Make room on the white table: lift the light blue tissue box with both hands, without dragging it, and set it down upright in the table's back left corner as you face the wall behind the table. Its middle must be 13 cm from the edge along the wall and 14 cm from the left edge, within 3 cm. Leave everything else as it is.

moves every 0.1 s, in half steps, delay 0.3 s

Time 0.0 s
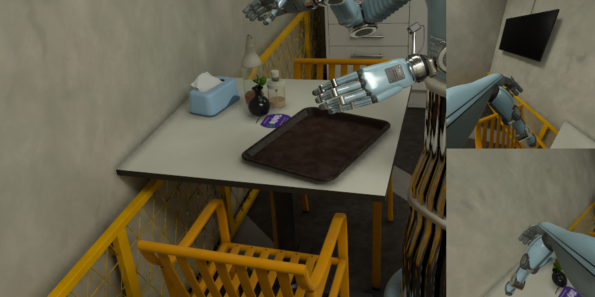C528 R515614675419548466461499592108t516523626i525655627m507655627r489656622l472656603e600635707 L556631560444552564579512560108t516477626i525345627m507345627r489344622l472344603e668664542

hold
R495504507503498497500 L496502508498504501500
R487514516506498492500 L492508522497510503500
R478524524510496487500 L485512538495514504500
R470530533513494481500 L479516549493520504500
R464536541516492476500e511474525 L476518559491526505500
R459540545518492475500e506468526 L474522566490528506500
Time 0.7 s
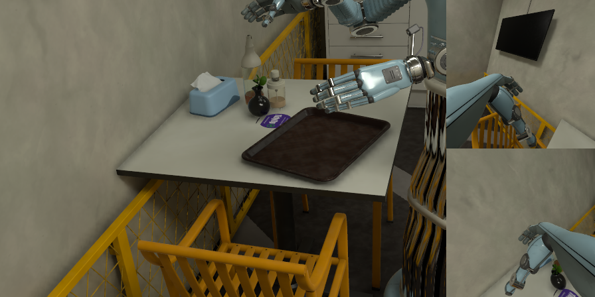C528 R514616677421552467460497592108t516523626i525655627m507655627r489656622l472656603e601635708 L555632563446552566582514555108t516477626i525345627m507345627r489344622l472344603e668664541

R457544549519492473500e504468523 L472524573490528506500
R456546550519490473500e498470520 L471524574488528505500
R457546552519490473500e496470517 L472524573487530506500
R457546552521492475500e489470512 L472524573485530507500
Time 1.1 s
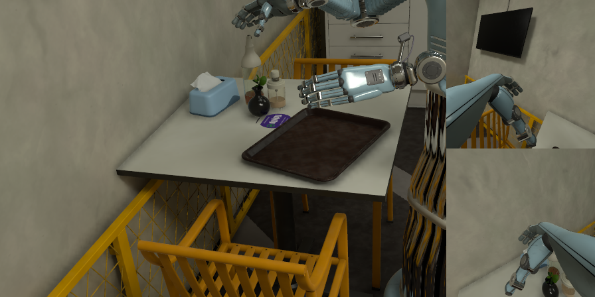C528 R506625686434569470454494588108t516523626i525655627m507655627r489656622l472656603e603630713 L550637577457555572590521537108t516477626i525345627m507345627r489344622l472344603e665662538

R457546552521490475500e484468508 L474524574485528507500
R457548552521490475500e480470507 L472526576484528506500
R458548553521490475500 L470524577484528506500
R458548553521490475500 L470522577482528507500
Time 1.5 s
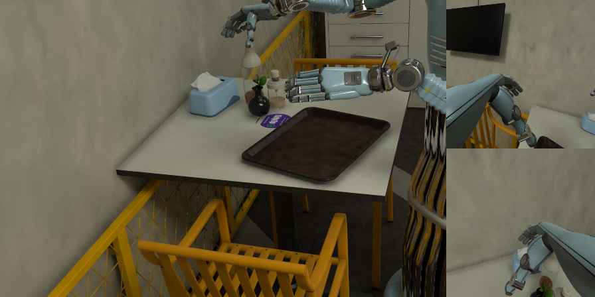C528 R497636698451584477446491584108t516523626i525655627m507655627r489656622l472656603e601623716 L544643593471561573595528514108t516477626i525345627m507345627r489344622l472344603e655660533

R460548555522490476500 L473522577481528508500
R460548555522490476500 L475524579481528508500
R460550555522490476500 L475524579481526508500
R460548555523488478500 L473524577479526510500
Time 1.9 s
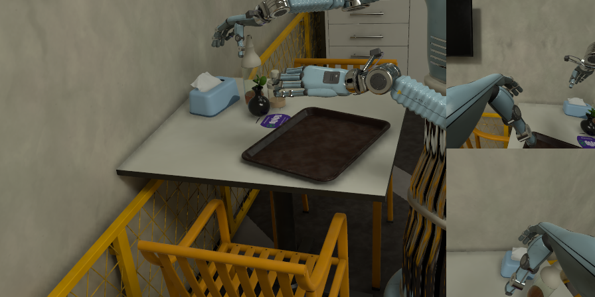C528 R488648710471595488437491577108t516523626i525655627m507655627r489656622l472656603e596618717 L539649610483570569594533490108t516477626i525345627m507345627r489344622l472344603e641655531

R464548554523488478500 L475522579479526510500
R466548552525488479500 L475522579478524511500
R466548552525488479500 L477522579478522511500
R467548551523488481500 L477520579476522512500
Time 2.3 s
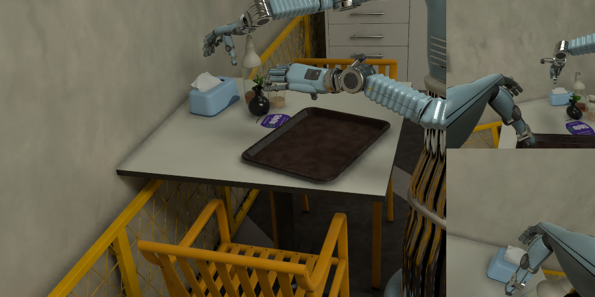C528 R480659723489599502429491570108t516523626i525655627m507655627r489656622l472656603e588616713 L533655627491579561587536466108t516477626i525345627m507345627r489344622l472344603e624646532

R470542546523490484500 L479518572476520512500e430436548
R475536539523490486500 L483516564481518511500
R483530530518490490500 L488514551485514510500
R490522522515492493500 L491510539486510509500
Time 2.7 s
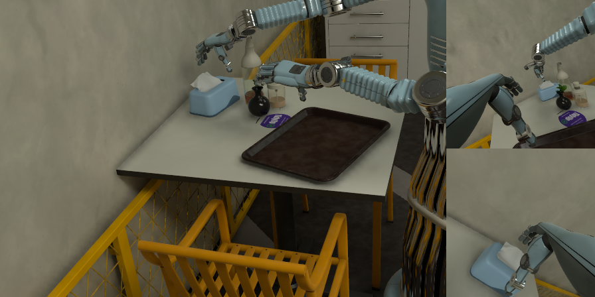C528 R474670735504598518422491562108t516523626i525655627m507655627r489656622l472656603e579616705 L528660644494588547576535445108t516477626i525345627m507345627r489344622l472344603e608634540

R493512514510496497500 L496504524
L499500508497502503500
hold
R500498497500500500500
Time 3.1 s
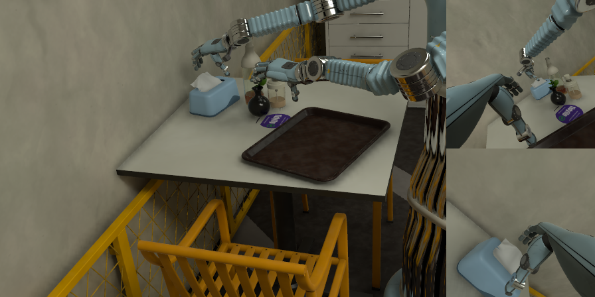C528 R471676742510595530418491556108t516523626i525655627m507655627r489656622l472656603e571617696 L525663654492592538568533435108t516477626i525345627m507345627r489344622l472344603e598624550

hold
Ri500504499m500505500r500504499l499502498
R502498499i501518491m499513497r498513495l495506495
Ri501518491m499513497r498513495l494505496
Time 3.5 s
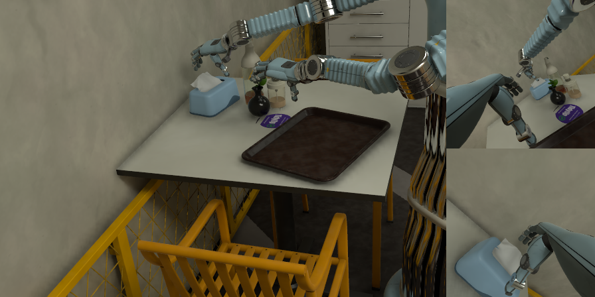C528 R470676742510594531417490556108t516523626i525655627m507655627r489656622l472656603e570617694 L525664654491592537568533434108t516477626i525345627m507345627r489344622l472344603e597623551

Ri501515491m500511497r498511495l495505496
Ri501508495m500508498r499508497l497505495
Rm500507499r499507498l498505495
Rm500507499r500506498l498505495
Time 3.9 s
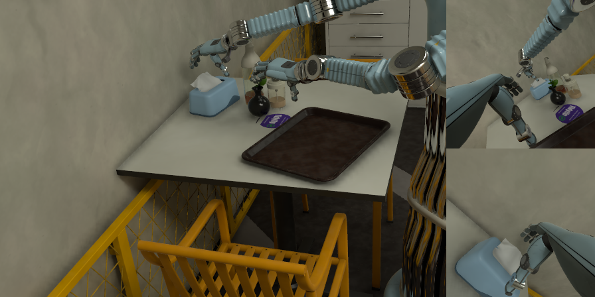C528 R470676742510594531418490556108t516523626i526672619m506668625r487668618l467660599e570617694 L525664654491592537568533434108t516477626i525345627m507345627r489344622l472344603e597623551

Rt500496499m500506499r500504498l498504494
Rt499493498m500505499l499504494
Rt499494498l498505493
Rt500499499
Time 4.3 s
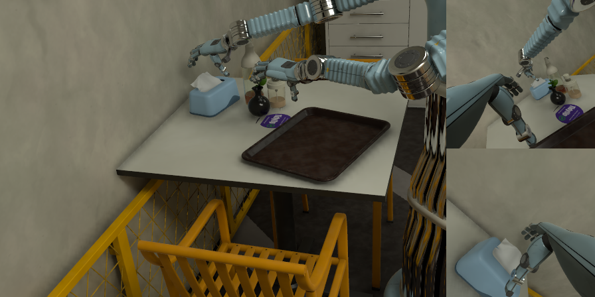C528 R470676742510594531418490556108t516522626i527678616m506678623r486677615l465665594e570617694 L525664654491592537568533434108t516477626i525345627m507345627r489344622l472344603e597623551

Rt500501500
Rt500502501l500501499
Rt500499500
hold
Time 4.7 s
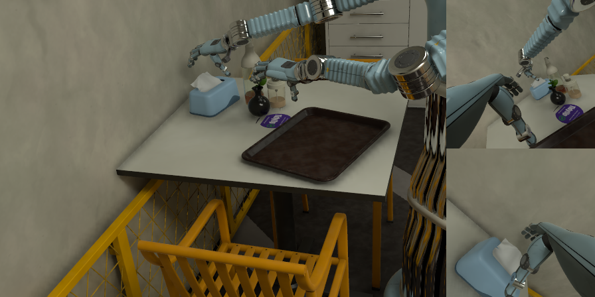C528 R470676742510594531418490556108t515518625i527678616m506682622r486679614l463670587e570617694 L525664654491592537568533434108t516477626i525345627m507345627r489344622l472344603e597623551

Rt500499500
R502498499t500501500
hold
R502498499
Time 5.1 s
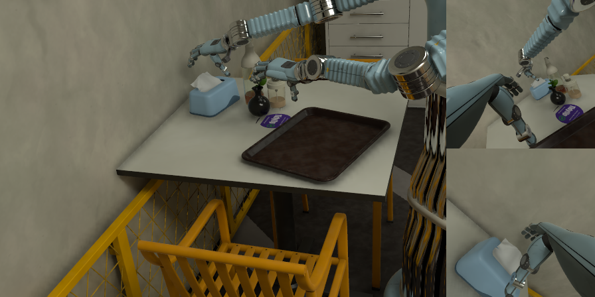C528 R470676742510594531418490556108t516519625i527678616m506682622r486679614l463671586e570617694 L525664654491592537568533434108t516477626i525345627m507345627r489344622l472344603e597623551

Rt500498499
Rt500497499
Rt500496499 Lt501500500i500499500
Rt500498499 Lt521491502i501490496m500494500r500499500
Rt500501500 Lt550458494i502475486m500475495r499491497l498498498
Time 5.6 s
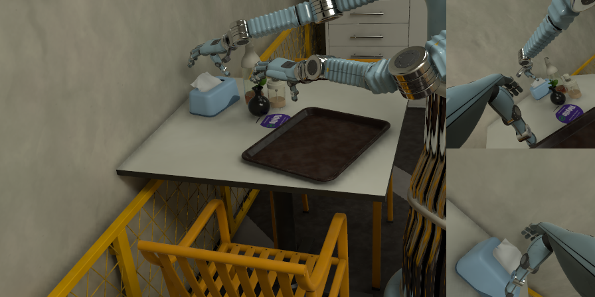C528 R470676742510595531418490556108t516519625i527678616m506682622r486679614l463671586e570617695 L525664654491592537568533434108t516477626i525345627m507345627r489344622l472344603e597623551

Lt561427471i503463474m499454482r496470487l493491491
Rt500500501 Lt536410445i503467472m498453474r493458473l487484480
Rt500498499 Lt492420440i502481480m498469476r493464472l486483477
Rt500497499 Lt477452461i501490487m499486484r496482481
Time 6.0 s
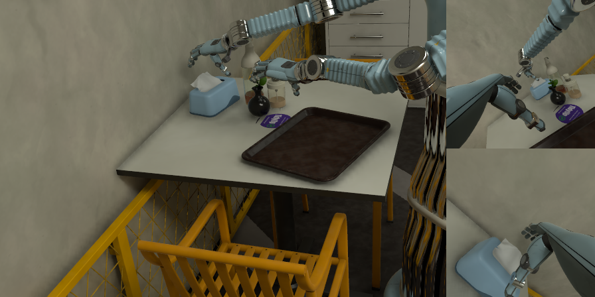C528 R470676742510594531418490556108t516517625i527678616m506682622r486679614l463671586e570617695 L525664654491592537568533434108t553454626i526326619m507328625r488338621l471344603e597623551

Rt500496499 Lt481481485i500494490m500493490r498494492l495495491
Lt492495497m500495493r499497495l497497494
Rt500501500 Lt495497499l498497495
Rt499497499
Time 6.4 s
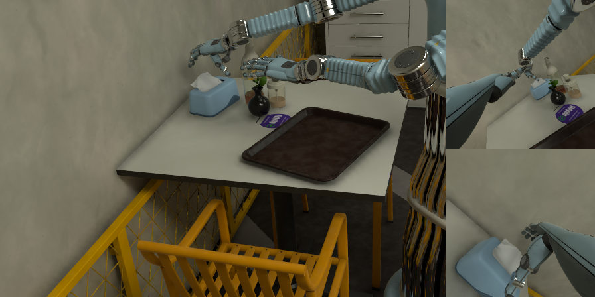C528 R470676742510594531418490556108t516517625i527678616m506682622r486679614l463671586e570617695 L525664654491592537568533434055t564363563i529298591m505286597r481296592l458328584e597623551

R502498499 Lt498499499
Rt500496499e502502509 L500498500l500500499e499508498
Rt500497499 Lt499500500l500500499e497512497
R500498500t500497499 Ll500499497
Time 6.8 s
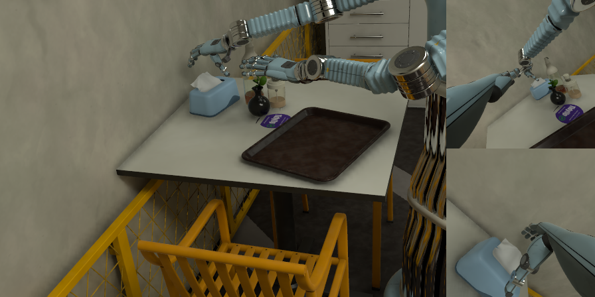C528 R470676742510594531418490556108t516521626i527678616m506682622r486679614l463671586e570617695 L525664654491592537568533434055t558360561i529296587m505282592r480294588l456326580e597623551

Rt500497499e505510512 Le498512494
Re507514515 L502498499e496518493
R503500500t500499499e507516515 Le496520493
Rt500499499e506512513 Le495516494
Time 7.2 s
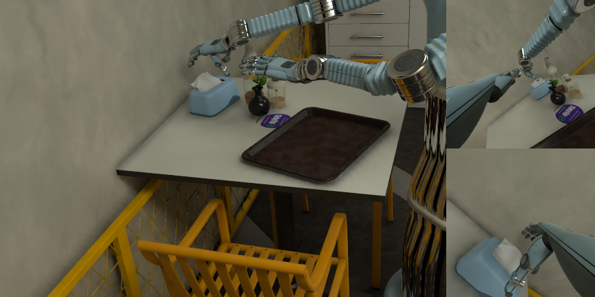C528 R470675742510595531418490556108t516521626i527678616m506682622r486679614l463671586e571618696 L525663654491592537568533434054t557360561i529296587m505282592r480294588l456325578e597625551

Rt500498499e504514515 L503498500e494518492
Rt499497499e504516515 Le491520492
Rt499496499e504518515 Le491522492
R500496500t500498499e504518515 Le491524492
